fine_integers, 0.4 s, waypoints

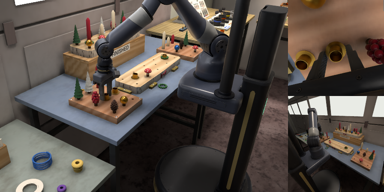R 407 402 50, 0 0 -100, 1 100 0, 41. Base. Camera -281 1282 680, 42 -76 -49, -86 -50 4
40737,40214,4971,-202,-31401,6,4093,0,0,0

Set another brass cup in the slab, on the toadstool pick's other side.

40748,40149,5014,-205,-31401,1,93,4,-5,0
